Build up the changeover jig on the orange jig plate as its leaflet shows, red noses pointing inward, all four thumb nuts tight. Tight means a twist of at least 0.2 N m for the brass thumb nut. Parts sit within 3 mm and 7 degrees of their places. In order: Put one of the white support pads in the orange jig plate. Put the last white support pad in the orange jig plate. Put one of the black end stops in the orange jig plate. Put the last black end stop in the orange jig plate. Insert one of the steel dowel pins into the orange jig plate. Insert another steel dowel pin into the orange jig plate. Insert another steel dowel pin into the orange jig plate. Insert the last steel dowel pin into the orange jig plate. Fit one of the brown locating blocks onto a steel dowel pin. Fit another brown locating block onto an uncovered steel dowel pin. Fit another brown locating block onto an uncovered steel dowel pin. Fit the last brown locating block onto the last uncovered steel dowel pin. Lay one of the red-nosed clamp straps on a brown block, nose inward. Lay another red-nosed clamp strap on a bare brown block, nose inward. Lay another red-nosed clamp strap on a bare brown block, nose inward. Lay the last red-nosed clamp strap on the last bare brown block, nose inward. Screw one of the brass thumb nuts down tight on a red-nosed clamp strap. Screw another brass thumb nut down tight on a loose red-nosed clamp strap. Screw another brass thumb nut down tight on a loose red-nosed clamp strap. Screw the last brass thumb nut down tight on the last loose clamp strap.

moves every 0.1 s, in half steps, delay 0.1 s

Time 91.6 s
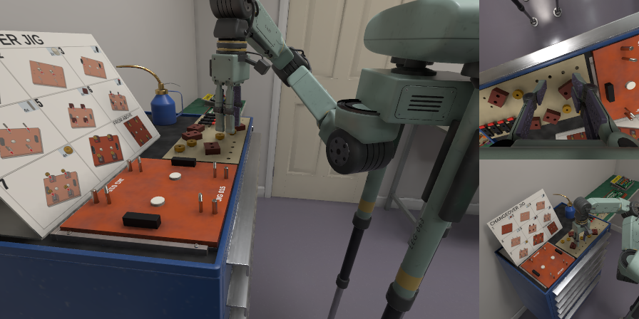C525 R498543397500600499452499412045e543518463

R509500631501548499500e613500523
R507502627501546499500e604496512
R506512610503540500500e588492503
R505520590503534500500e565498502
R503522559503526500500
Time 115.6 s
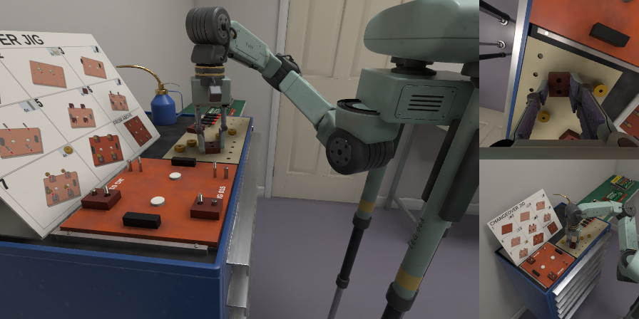C525 R486555391500600500403500477035e535523462

R499456499500498500500
R494450492500490500500
R485452484500480500500
R466462469500464500500
R446476455501450501500
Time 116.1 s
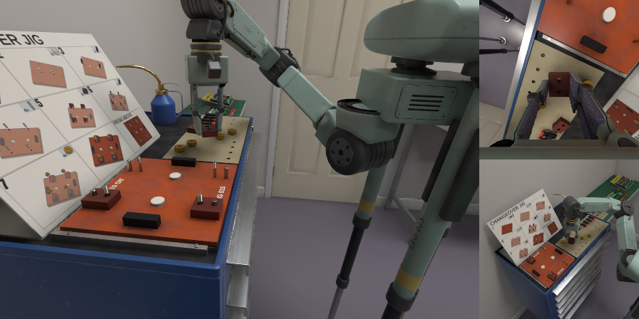C525 R482542388500600499407500463035e529518456

R427488438501432501500
R416496425501420501500e418496424
R410502420500414500500e427488416
R412502421500416503500e431498415
R425508433499426504500
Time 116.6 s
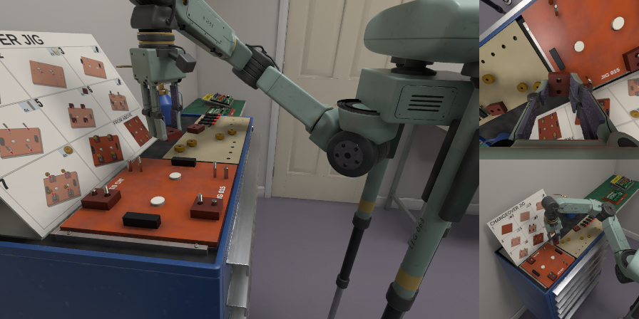C525 R463540371502600500447501415035e511517440

R442516448499438501500
R460514467499456501500
R478510480500472503500
R490506491e500496494
R497504497499496501500e506490502
